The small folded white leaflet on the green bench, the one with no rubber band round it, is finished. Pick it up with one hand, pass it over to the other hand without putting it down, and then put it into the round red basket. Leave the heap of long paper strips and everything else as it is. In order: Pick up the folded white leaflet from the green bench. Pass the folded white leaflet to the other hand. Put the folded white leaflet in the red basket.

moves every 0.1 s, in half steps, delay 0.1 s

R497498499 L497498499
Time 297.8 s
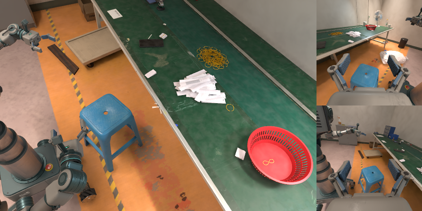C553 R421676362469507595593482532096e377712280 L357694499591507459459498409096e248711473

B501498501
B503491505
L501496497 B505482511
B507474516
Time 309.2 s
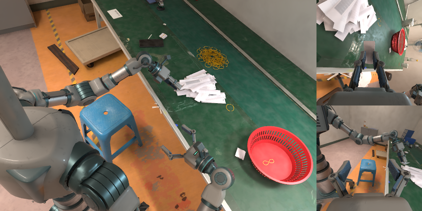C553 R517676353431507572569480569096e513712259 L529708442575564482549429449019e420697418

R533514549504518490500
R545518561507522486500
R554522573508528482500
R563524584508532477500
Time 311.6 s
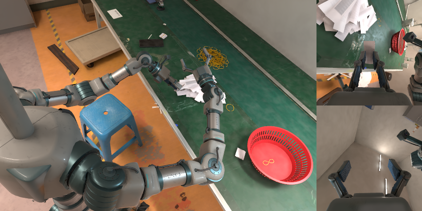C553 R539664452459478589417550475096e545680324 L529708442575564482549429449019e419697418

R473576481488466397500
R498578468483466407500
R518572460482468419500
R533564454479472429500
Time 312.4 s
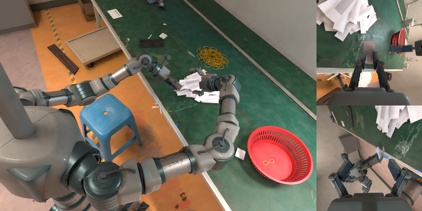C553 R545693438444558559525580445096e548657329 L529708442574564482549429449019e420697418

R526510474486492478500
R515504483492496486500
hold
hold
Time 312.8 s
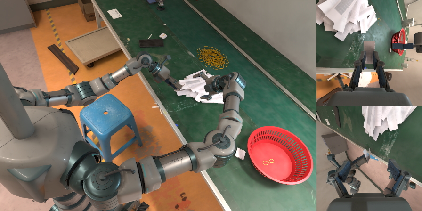C553 R551696433450570551539571441096e548653330 L529708442574564482549429449019e420697418

hold
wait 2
R495494498
R493492499
hold
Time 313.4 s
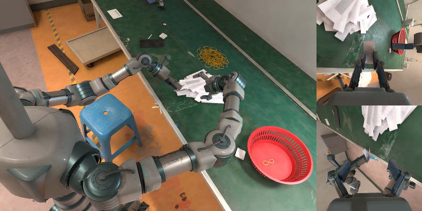C553 R551696433450570551539571441096e548653330 L529708442574564482549429449019e420697418

hold
hold
R488504507499500498484
R478514515499500498467
R468524526
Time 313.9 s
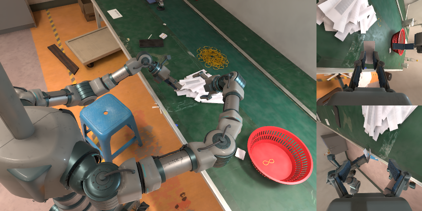C553 R550696434451570551540571441096e548653330 L529708442574564482549429449019e420697418

R463530535500500500476e482514540
R463534535e481514538
R464534532
R468534528
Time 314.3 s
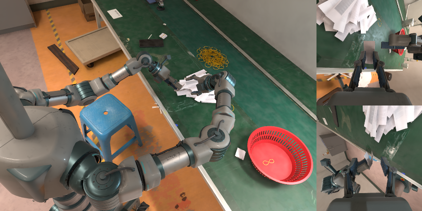C553 R543703440451570551540570441063e545655336 L529708442574564482549429449019e419697418

R473528524
R479522517
R485514511
R489504505
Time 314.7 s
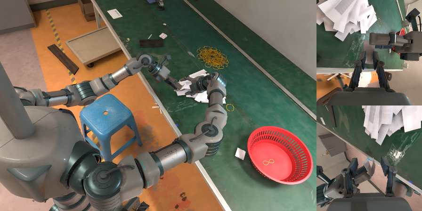C553 R538710446450570551540570441063e542659341 L529708442574564482549429449019e420697418

hold
R497496499
R497496499500500500460
R497496499500500500460
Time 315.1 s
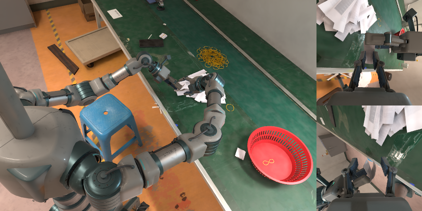C553 R537711447451570551540570441063e542660342 L529708442574564482549429449019e420697418

R497496497500500500460
R497496497500500500460
R497496497500500500462
hold
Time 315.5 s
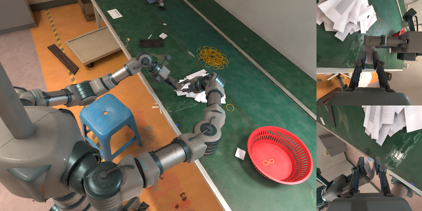C553 R537712447450570551539571441028e542660342 L529708442574564482549429449019e420697418

hold
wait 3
L497496499500500500533
hold
hold
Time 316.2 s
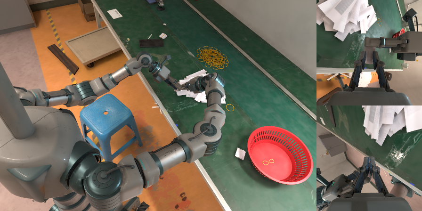C553 R537712447450570551539571441002e542660342 L529708442574564482549429449019e420697418

R496496500
hold
hold
hold
hold
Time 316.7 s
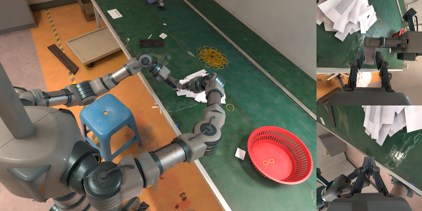C553 R537712447450570551539571441002e542660342 L529708442574564482549429449044e420697418

hold
hold
L491492499
L482484503
L468474507502500499500
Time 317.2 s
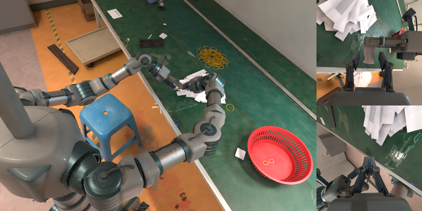C553 R537712447450570551539571441002e542660342 L528707442574565482549429449052e419697418

L452462509503502501500
R503496492501500497500 L441458509508504503500
R512494482500502494500 L438464506515506505500
R529492464499506492500 L435474505522508506500
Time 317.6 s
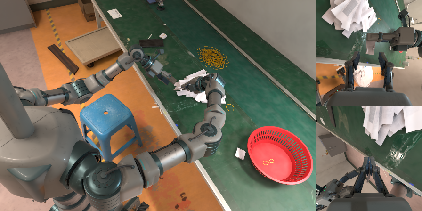C553 R538712446451571551540570441002e542660342 L518700444573566484549432445052e413698422

R545488447497510488500 L436482503529512507500e466502518
R560490432496512486500 L438486502532514510500
R564488426496512484500 L440488501532512510500
R567488422494514485500 L436488503532512510500
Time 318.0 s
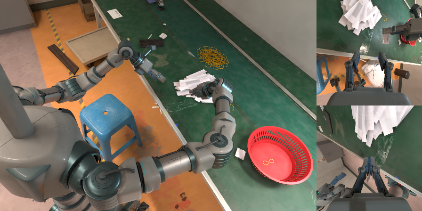C553 R549710434462576553541565437002e548656330 L505697445568573494548449429052e405700426

R567488422494514485500 L436488503532514510500
R566488425495512483500 L438486502532514510500
R566490425495512483500 L441488503532512509500
R566488425495514483500 L450490504525510509500
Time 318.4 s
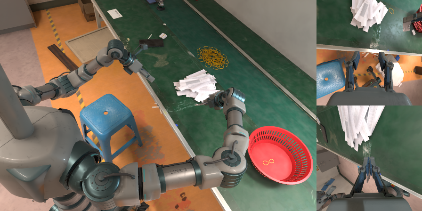C553 R564708419477581554543558431002e553651314 L492694445563577506543472415052e395699431

R567488422495514483500 L464492502518508508500
R568488424496514484500e502482454 L478494500510504504500
R566490425496514484500e501486454 Le500502500
R566488425495512483500
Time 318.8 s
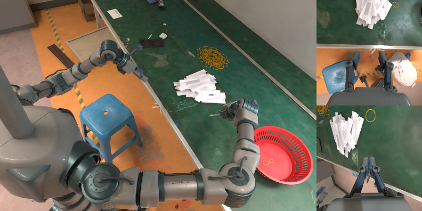C553 R580706402493584553541551425002e554648300 L486693446560579513541484410052e389698433

R566490423493514483500
R566484425495514483500 L498494501
R566488423495514483500
R566488425496514484500
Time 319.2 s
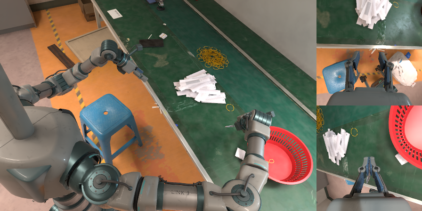C553 R596705386509586550540543419002e553647289 L486694446560579513541484410052e389698433

R566488425495514483500
R566486425495514483500
R566486425495514483500
R564488426496514484500
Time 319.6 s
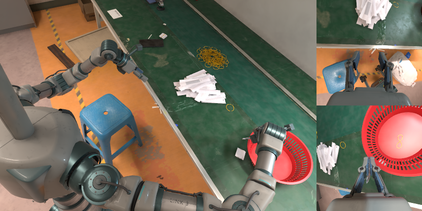C553 R611703370525585546536536414002e552648280 L486694446560579513541484410052e389698433

R563488428496514484500
R551490440496510486500
R534492458495508489500
R518492475
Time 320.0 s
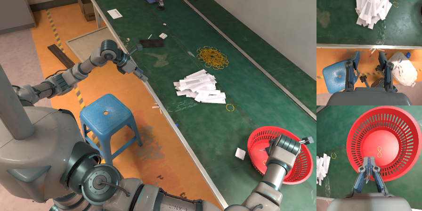C553 R624701356537583542532531410002e550648274 L486694446560579513541484410052e389698433

hold
hold
hold
hold
hold
